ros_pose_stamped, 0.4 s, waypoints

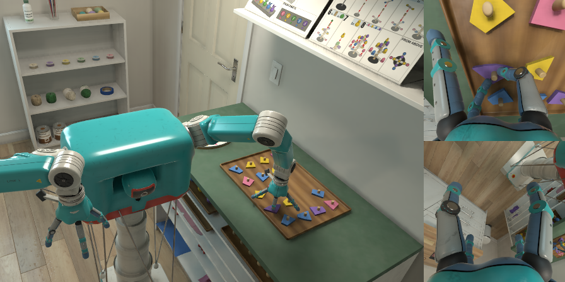R 341 -245 323, 0 0 -100, 0 100 0, 126, tips 0 -73 123, 72 0 123, 0 72 123, -72 0 123. L 249 530 31, -1 1 -100, -67 74 1, 18, tips 0 16 123, 92 0 112, 0 -16 123, -96 0 109. Base. Camera 1044 -318 1094, -69 44 -57, 48 87 9
right_pose: {position: {x: 0.3410, y: -0.2446, z: 0.3228}, orientation: {x: 0.002, y: -1.000, z: -0.002, w: 0.000}}
right_gripper: {position: 0.1261}
right_thumb: {thumb_x: 0.0000, thumb_y: -0.0726, thumb_z: 0.1232}
right_index: {index_x: 0.0724, index_y: 0.0000, index_z: 0.1233}
right_middle: {middle_x: 0.0000, middle_y: 0.0724, middle_z: 0.1233}
right_ring: {ring_x: -0.0724, ring_y: 0.0000, ring_z: 0.1233}
left_pose: {position: {x: 0.2491, y: 0.5300, z: 0.0313}, orientation: {x: 0.361, y: -0.932, z: -0.004, w: 0.002}}
left_gripper: {position: 0.0180}
left_thumb: {thumb_x: 0.0000, thumb_y: 0.0157, thumb_z: 0.1226}
left_index: {index_x: 0.0921, index_y: 0.0000, index_z: 0.1122}
left_middle: {middle_x: 0.0000, middle_y: -0.0157, middle_z: 0.1228}
left_ring: {ring_x: -0.0959, ring_y: 0.0000, ring_z: 0.1087}
base: {forward: 0.0000, left: 0.0000, turn_left: 0.000}

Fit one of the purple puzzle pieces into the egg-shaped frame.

right_pose: {position: {x: 0.3411, y: -0.2448, z: 0.3226}, orientation: {x: 0.001, y: -1.000, z: -0.002, w: 0.001}}
right_index: {index_x: 0.0723, index_y: 0.0000, index_z: 0.1233}
right_middle: {middle_x: 0.0000, middle_y: 0.0723, middle_z: 0.1233}
right_ring: {ring_x: -0.0723, ring_y: 0.0000, ring_z: 0.1233}
left_pose: {position: {x: 0.2497, y: 0.5295, z: 0.0289}, orientation: {x: 0.361, y: -0.932, z: -0.004, w: 0.001}}
left_gripper: {position: 0.0061}
left_thumb: {thumb_x: 0.0000, thumb_y: 0.0102, thumb_z: 0.1226}
left_index: {index_x: 0.0953, index_y: 0.0000, index_z: 0.1091}
left_middle: {middle_x: 0.0000, middle_y: -0.0093, middle_z: 0.1228}
left_ring: {ring_x: -0.0961, ring_y: 0.0000, ring_z: 0.1090}
base: {forward: 0.0000, left: 0.0001, turn_left: 0.000}
